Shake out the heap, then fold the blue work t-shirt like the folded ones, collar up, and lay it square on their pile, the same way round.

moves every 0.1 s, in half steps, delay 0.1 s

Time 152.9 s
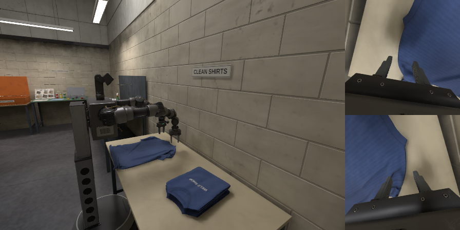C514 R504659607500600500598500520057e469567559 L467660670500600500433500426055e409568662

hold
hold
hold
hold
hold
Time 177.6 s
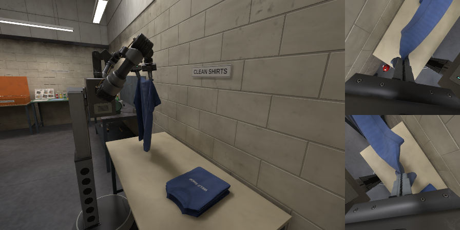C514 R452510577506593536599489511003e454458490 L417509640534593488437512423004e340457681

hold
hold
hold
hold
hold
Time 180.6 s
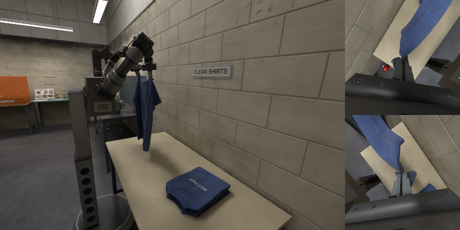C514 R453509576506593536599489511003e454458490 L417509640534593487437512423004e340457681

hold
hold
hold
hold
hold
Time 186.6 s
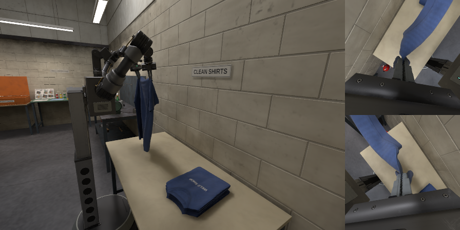C514 R452509576506593536599489511003e452457489 L417509640534593487437512423004e339456680

hold
hold
hold
hold
hold
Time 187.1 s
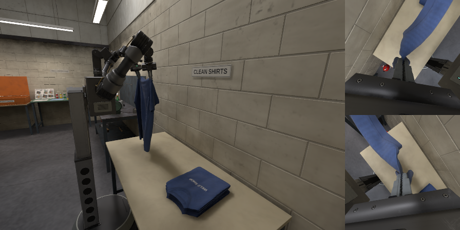C514 R452509576506593536599489511003e452457489 L417509640534593487437512423004e339456680

hold
hold
hold
hold
hold
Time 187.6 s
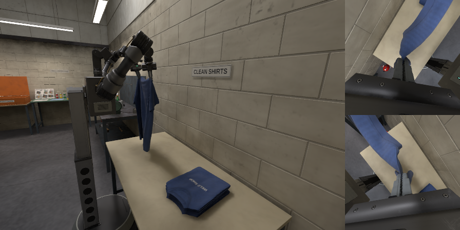C514 R453509576506593536599489511003e452457489 L417509640534593487437512423004e339456680

hold
hold
hold
hold
hold
hold
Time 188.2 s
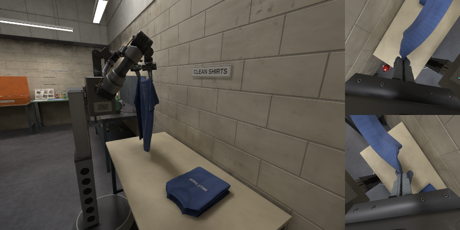C514 R453509576506593536599489511003e452457489 L417509640534593487437512423004e339456680

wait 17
B497500500
B489500500
B478500500
B466500500
B454500500
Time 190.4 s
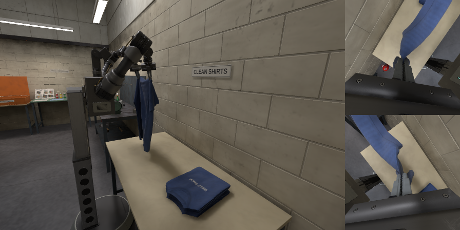C514 R449510575506593535599490511003e445457485 L413510638533593487437512423004e332456676

B445500500
B438500500
B434500501
B433500501
B433500501
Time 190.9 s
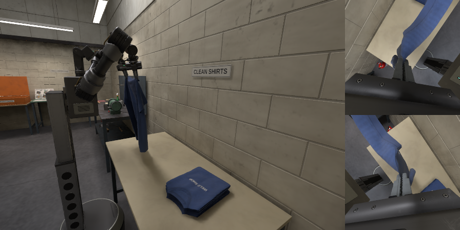C514 R421509558506593536599489512003e418457469 L385509621534593488438512423004e304456660

B436500500
B440500500
B448500500
B457500501
B468500501
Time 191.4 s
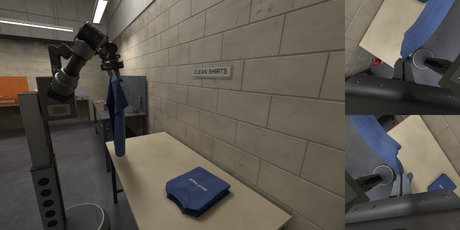C514 R393509542507593536599489512003e393457454 L357508605534593488438513423004e279456645

B480500500
hold
hold
hold
hold
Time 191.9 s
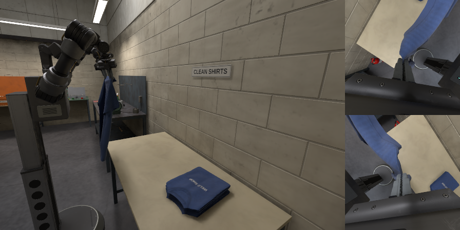C514 R388509539506593536599489512003e389457451 L353509602534593488438512423004e274456642

hold
hold
hold
hold
hold
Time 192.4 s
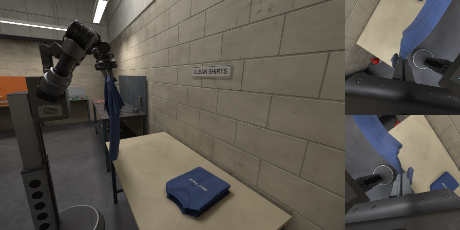C514 R388509539506593536599489512003e389457452 L352509602534593488438512423004e274456642

hold
hold
hold
hold
hold
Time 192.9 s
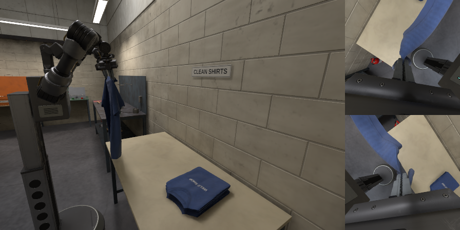C514 R389509539506593536599489512003e389457452 L353509602534593488438512423004e274456642

hold
hold
hold
hold
hold
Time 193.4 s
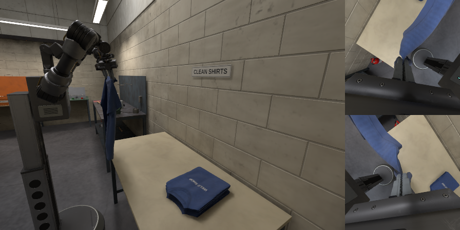C514 R389509539506593536599489512003e389457452 L353509602534593488438512423004e274456642

hold
hold
hold
hold
hold
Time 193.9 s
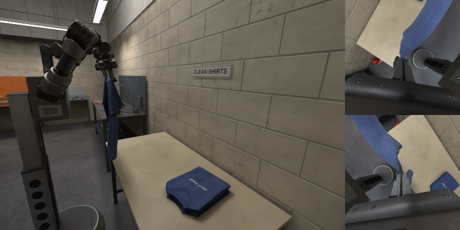C514 R389509539506593536599489512003e389457452 L353509602534593488438512423004e274456642

hold
hold
hold
hold
hold
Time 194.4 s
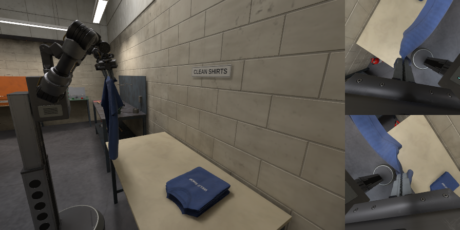C514 R388509539506593536599489512003e389457452 L353509602534593488438512423004e274456642

hold
hold
hold
hold
hold
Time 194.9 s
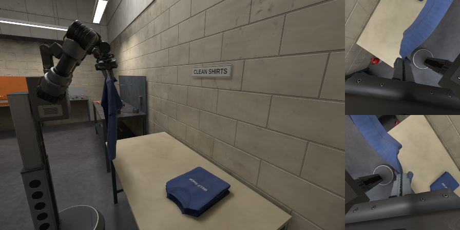C514 R389509539506593536599489512003e389457452 L353509602534593488438512423004e274456642

hold
hold
hold
hold
hold
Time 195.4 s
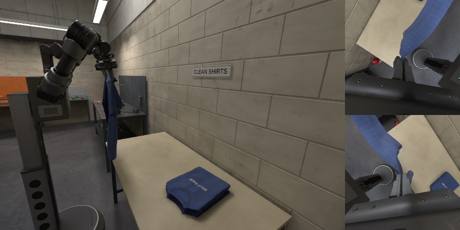C514 R389509539506593536599489512003e389457452 L353509602534593488438512423004e274456642

hold
R487504493498500501500 L487504493
R476508486498498501500 L474508487499502503500
R466510480497498504500 L465512483
R465510478497498504500 L464512481498504505500
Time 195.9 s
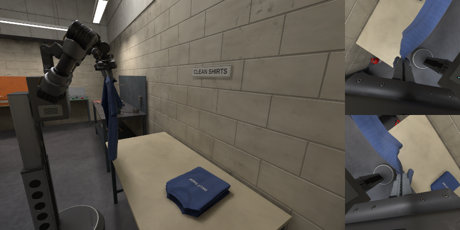C514 R386510537505594535599490512003e389457450 L350510601533594487437511423004e273456643

R466510480497498504500 L465510483
R467512482496498502500 L468510483498502505500
R469512481497498504500 L468512483498502505500
R467510482497498504500 L466512484
R467510482497498504500 L466512484497504504500
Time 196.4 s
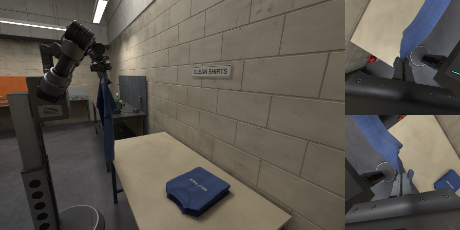C514 R378513533502594533599493514003e389458447 L342513597529595486435508424004e270457645

R466510480495498503500 L465512483
R466510480 L465512483498502505500
R470510482497498504500 L468510483498502505500
R480508488e496500489 L480506488e488498500
hold
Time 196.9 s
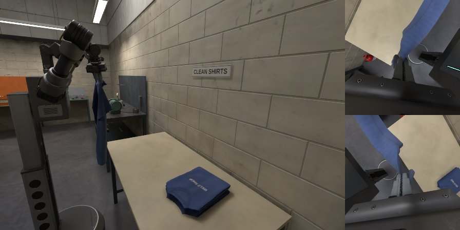C514 R370516528500595531599495515003e389459445 L334516593526595484433506426004e267458647

hold
hold
hold
hold
hold
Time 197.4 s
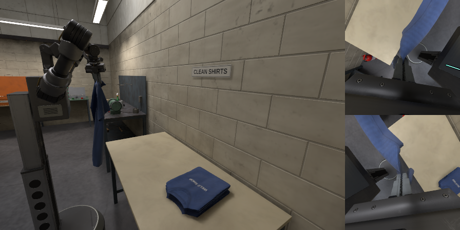C514 R370516528499595530599496516003e388459444 L333516592525595484433505426004e267458646

R500500500 L500498500
hold
R503500501 L501500502
hold
hold
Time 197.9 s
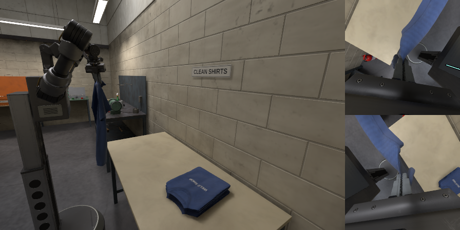C514 R370516528499595531599496516003e388459445 L333516593525595484433505426004e267458647

hold
hold
R497502499 L499502498
R499508498e499508503 L499508498e500508500
R500518500e498518501 L500518500e500518500
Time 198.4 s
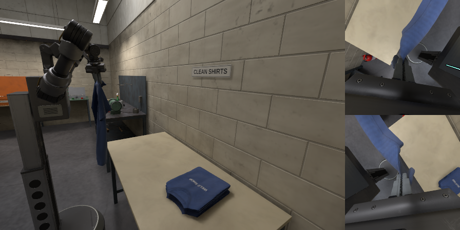C514 R370516528499595530599496516003e388459445 L333516593526595484433505426004e267459647

R500526500e498530501 L500528500e499530498
R500534500e498538501 L500536500e499538498
R500544500e501544502 L500544500e500544500
R500552500e503548501 L500550500e504548503
R500558500e504548503 L500556500e505550504
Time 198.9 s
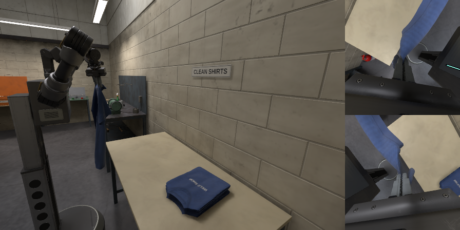C514 R370525528499595530599496516003e389468445 L334525593526595484433505426004e267468647

R500552500e503548501 L500552500e502548504
R500546500e500546500 L500546500e500546500
R499542498e498544501 L500542500e499544498
R499544498e500544500 L497544499e500544500
R499544498e500544500 L497544499e500544500
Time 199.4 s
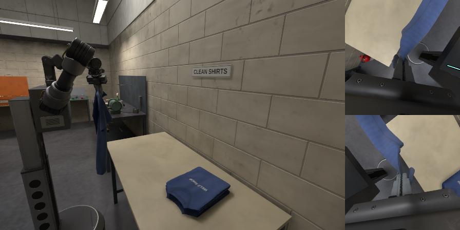C514 R370537528499595530599496516003e389480445 L334537593525595484433505426004e267479647

R500542500e498544501 L500542500e500544500
R500542500e498544501 L500544500e500544500
R500544500e499544503 L500544500e500544500
R500542500e498544501 L500542500e500544500
R499546498e500546500 L500544500e500546500
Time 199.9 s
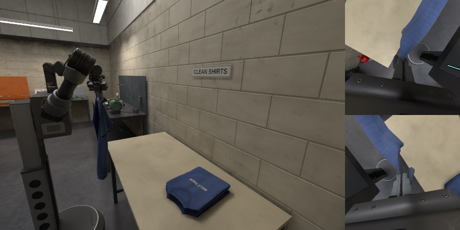C514 R370548528499595530599496516003e389491445 L334548593525595484433505426004e267490647

R499544498e498546501 L500546500e500546500
R500544500e498544501 L500544500e499544498
R500544500e499544503 L500544500e500544500
R498544501e501544502 L497544499e500544500
R497544499e500544500 L497544499e500544500
